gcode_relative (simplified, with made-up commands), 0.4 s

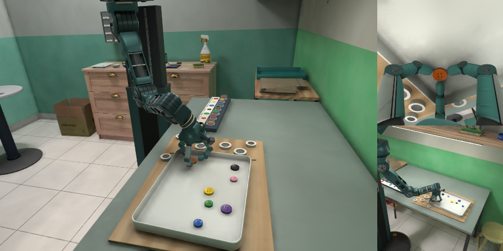R 411 354 19, 0 0 -100, 39 -92 0, 34, tips 0 -25 137, 21 12 136, -22 13 136. Base. Camera 1164 508 509, -89 -20 -41, -20 98 -4

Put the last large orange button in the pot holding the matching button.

G91 G1 X-2.0 Y-1.2 Z15.1 A0.0 B0.0 C0.0 S33.9
